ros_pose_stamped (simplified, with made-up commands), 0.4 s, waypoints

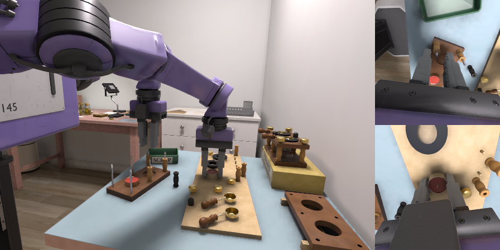R 545 106 27, 0 0 -100, 100 -3 0, 32. L 357 136 91, 0 0 -100, 98 -21 0, 25. Base. Camera 522 -430 263, -9 98 -20, 100 10 2
right_pose: {position: {x: 0.5446, y: 0.1058, z: 0.0269}, orientation: {x: 0.718, y: 0.696, z: -0.002, w: 0.001}}
right_gripper: {position: 0.0324}
left_pose: {position: {x: 0.3568, y: 0.1356, z: 0.0913}, orientation: {x: 0.777, y: 0.629, z: -0.001, w: 0.000}}
left_gripper: {position: 0.0250}
base: {forward: 0.0000, left: 0.0000, turn_left: 0.000}

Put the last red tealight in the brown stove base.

right_pose: {position: {x: 0.5442, y: 0.1058, z: 0.0383}, orientation: {x: 0.718, y: 0.696, z: -0.001, w: 0.001}}
right_gripper: {position: 0.0295}
left_pose: {position: {x: 0.4407, y: 0.1830, z: 0.1241}, orientation: {x: 0.777, y: 0.629, z: -0.001, w: -0.001}}
